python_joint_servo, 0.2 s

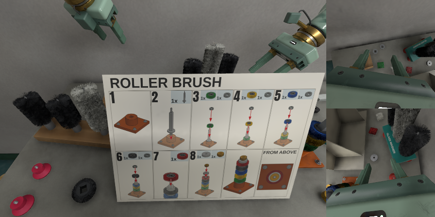R joints 113 46 -91 54 -89 118 -128, 621 -304 154, -11 63 -77, 98 19 1, 56. L joints 131 33 -100 80 -106 81 2, 691 156 244, 49 -20 -85, -39 -92 0, 63. Torso joints 183. Base. Head 0 46. Camera 220 0 415, 70 0 -72, 0 -100 0
right.servo_j([1.965, 0.804, -1.582, 0.946, -1.545, 2.052, -2.239])
right.gripper.move(0.056)
left.servo_j([2.292, 0.568, -1.744, 1.388, -1.857, 1.417, 0.039])
left.gripper.move(0.063)
torso.move(0.183)
base.move(0.000, 0.000, 0.000)
head.move(0.002, 0.800)

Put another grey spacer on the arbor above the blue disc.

left.servo_j([2.182, 0.551, -1.750, 1.327, -1.832, 1.351, -0.087])
head.move(0.000, 0.799)
